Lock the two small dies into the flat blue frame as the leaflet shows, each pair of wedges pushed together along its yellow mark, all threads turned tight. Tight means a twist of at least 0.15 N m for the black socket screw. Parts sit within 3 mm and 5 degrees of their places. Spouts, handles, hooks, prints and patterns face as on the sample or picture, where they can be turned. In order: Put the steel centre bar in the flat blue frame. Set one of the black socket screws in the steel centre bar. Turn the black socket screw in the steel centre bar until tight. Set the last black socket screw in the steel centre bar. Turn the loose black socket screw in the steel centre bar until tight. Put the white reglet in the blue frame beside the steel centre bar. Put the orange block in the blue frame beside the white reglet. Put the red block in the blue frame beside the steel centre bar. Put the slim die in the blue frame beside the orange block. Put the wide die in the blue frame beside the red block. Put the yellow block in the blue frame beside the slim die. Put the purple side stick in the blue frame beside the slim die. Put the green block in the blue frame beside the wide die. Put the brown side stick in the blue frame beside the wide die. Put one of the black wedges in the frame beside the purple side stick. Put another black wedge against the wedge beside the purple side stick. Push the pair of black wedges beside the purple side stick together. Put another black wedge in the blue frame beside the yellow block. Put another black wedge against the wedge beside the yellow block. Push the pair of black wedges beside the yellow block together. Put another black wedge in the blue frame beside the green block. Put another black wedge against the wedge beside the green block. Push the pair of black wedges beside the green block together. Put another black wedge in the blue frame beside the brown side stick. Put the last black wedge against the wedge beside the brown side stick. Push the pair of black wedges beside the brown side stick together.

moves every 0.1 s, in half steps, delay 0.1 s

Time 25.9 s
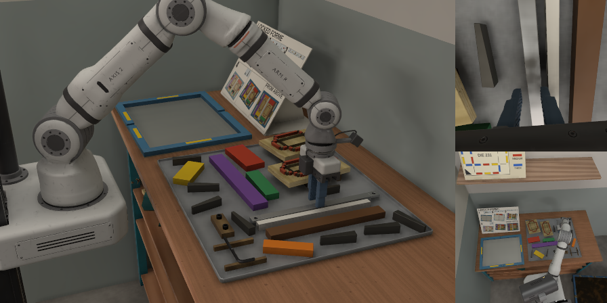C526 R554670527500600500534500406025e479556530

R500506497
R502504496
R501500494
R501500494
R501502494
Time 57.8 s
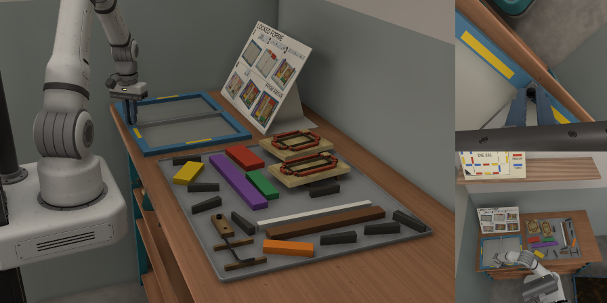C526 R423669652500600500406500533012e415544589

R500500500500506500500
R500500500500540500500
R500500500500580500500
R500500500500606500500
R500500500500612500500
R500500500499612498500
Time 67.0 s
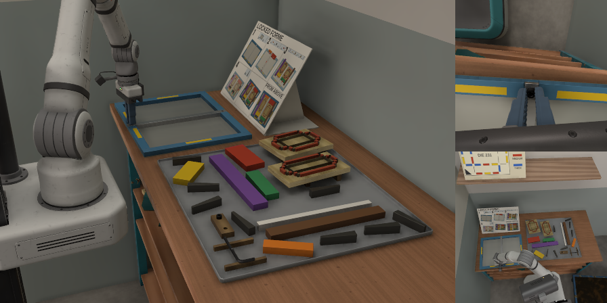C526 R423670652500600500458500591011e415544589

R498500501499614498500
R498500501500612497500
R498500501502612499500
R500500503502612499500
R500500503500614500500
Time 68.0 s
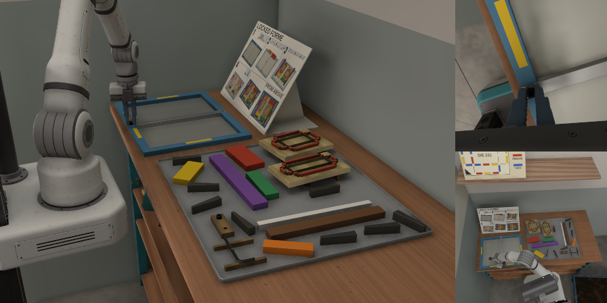C526 R423670652500600499600500495011e415544589

R502500503502614499500
R502500503502612499500
R502500503500612497500
R502500503500614497500
R502500503500614497500
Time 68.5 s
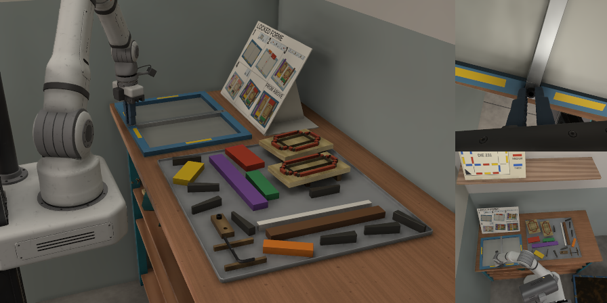C526 R423670652500600499551500414011e415544589

R504500502502612499500
R504500502500612497500
R504500502500614497500
R504500502500614497500
R503500500500612497500
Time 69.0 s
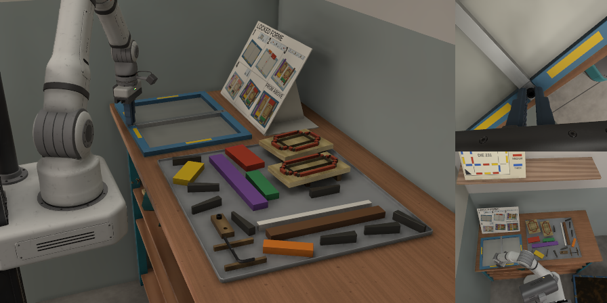C526 R423670652500600499457499410011e415544589

R503500500500612497500
R503500500500614497500
R503500500500612500500
R502500499500582500500
R502500499499540498500
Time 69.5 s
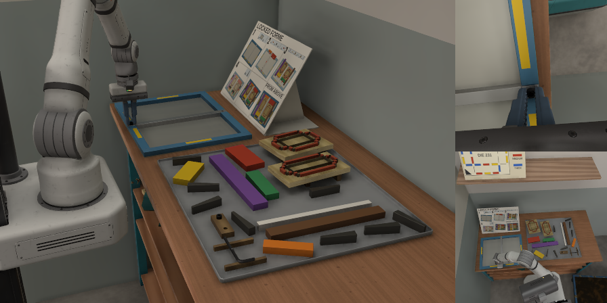C526 R423670652500600500403500475011e415544589

hold
hold
R502500499500500500510
R502500499500500500508
hold
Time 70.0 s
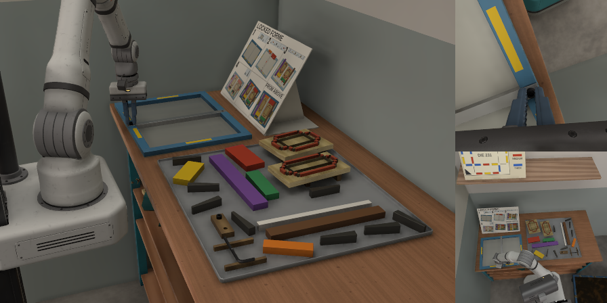C526 R423670652500600500400500493012e415544589

hold
R500500500500498500500
R500500500500470500500
R500500500500432500500
R498500501501404502500
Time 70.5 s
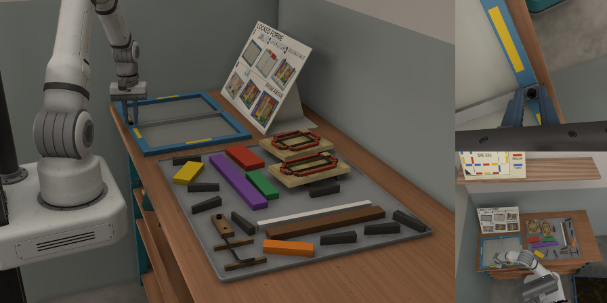C526 R423670652500600499401500486019e415544589

R498498501501396502500
R500498500501396502500
R499500498500396500500
R499500498500394500500
R500500500500394500500
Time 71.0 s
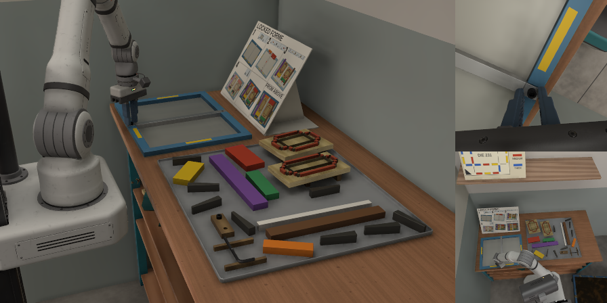C526 R423670652500600500454500411019e415544589

R502500499500396503500
R502500499500396503500
R500500500500396500500
R500498500500396500500
R500500500500424500500
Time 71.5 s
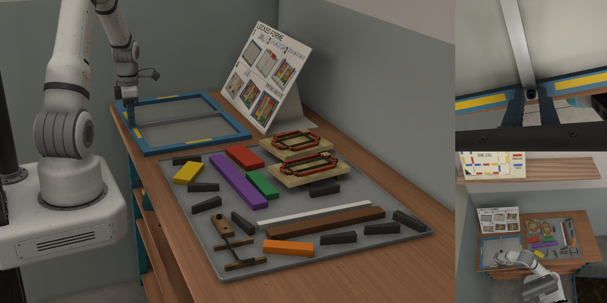C526 R423670652500600500542500409019e415544589

R500500500500462500500
hold
hold
hold
hold
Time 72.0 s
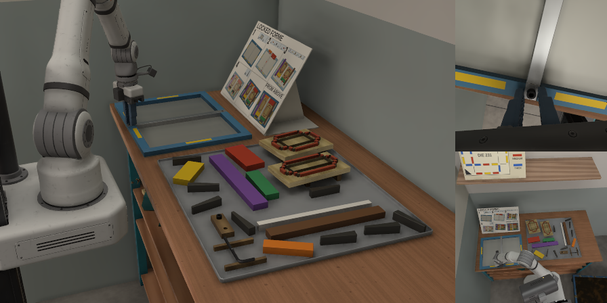C526 R423670652500600500564500423019e415544589

hold
R499500498
hold
hold
R500498500
hold
hold
R500500500500500500489
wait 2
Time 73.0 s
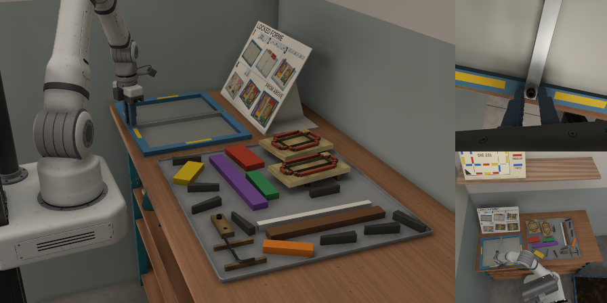C526 R423670652500600500563500423012e415544589

hold
R500500500500508500500
R500500500500540500496
R500500500500578500500
R500500500500600500504
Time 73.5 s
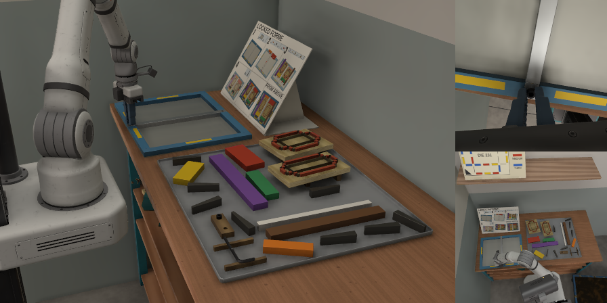C526 R423670652500600500555500417011e415544589

R500500500500604500500
R500500500500604500500
R502500499499604498500
R502500499499604498500
R502500499499604498500
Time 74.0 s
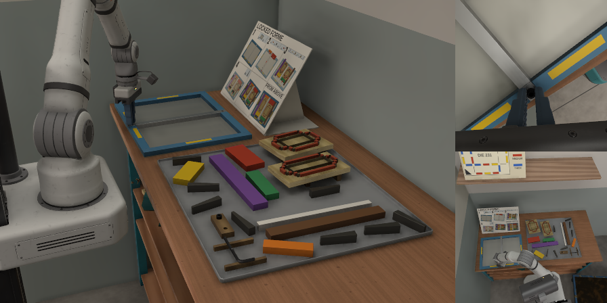C526 R423670652500600500462500407011e415544589

R502500499499604498500
R500500500500484500500
hold
hold
hold
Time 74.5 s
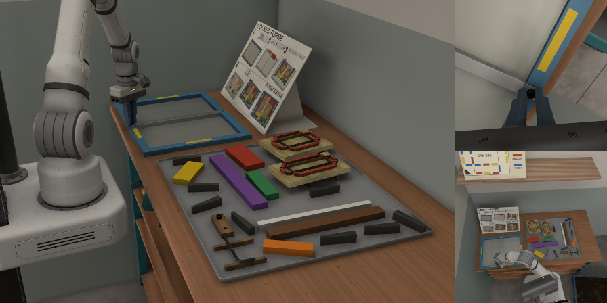C526 R423670652500600500445500417011e415544589

hold
R500500500500510500500
R500500500500520500500
R500500500500528500500
R500500500500526500500
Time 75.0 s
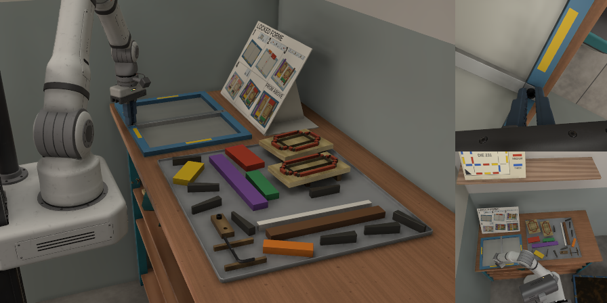C526 R423670652500600500437500423011e415544589

R500500500500518500500
hold
hold
R500500500500516500500
R500500500500530500500
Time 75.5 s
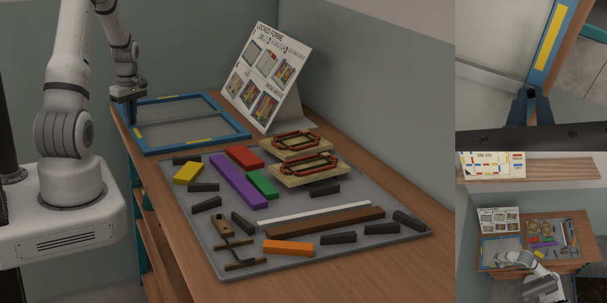C526 R423670652500600500429500429011e415544589

R500500500500536500500
R500500500500536500500
R500500500500536500500
R500500500499534498490
R500500500499522498500
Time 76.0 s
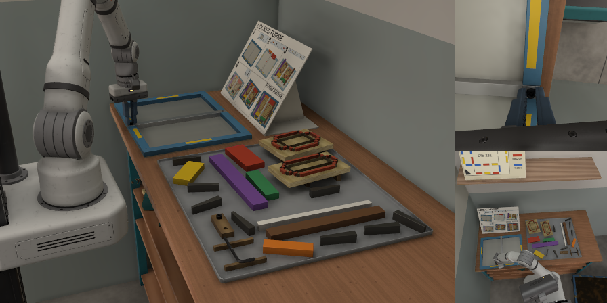C526 R423670652499600500413500451012e415544589

R500500500500510500500
hold
hold
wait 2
R500500500500508500500
R500500500500514500500
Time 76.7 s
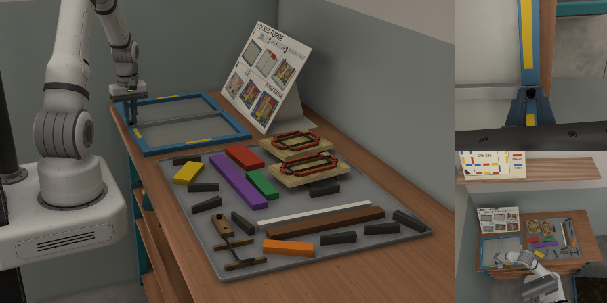C526 R423670652500600500409500458012e415544589

R500500500500518500500
R500500500500518500500
hold
hold
hold
